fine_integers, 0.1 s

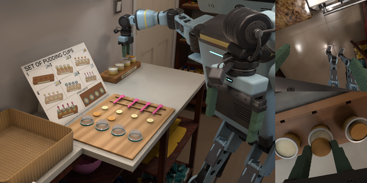R 122 -819 976, -2 0 -100, -86 -51 2, 36. L 507 362 1225, 0 0 -100, 0 -100 0, 110. Base. Camera 970 736 1560, -47 -77 -43, -86 51 2
12163,-81882,97621,27217,-15430,-259,3579,50694,36208,122473,-31385,-22,26,11000,0,0,0

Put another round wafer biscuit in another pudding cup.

12212,-81793,96221,27219,-15425,-254,3100,50702,36208,122456,-31384,-22,31,11000,-11,1,0
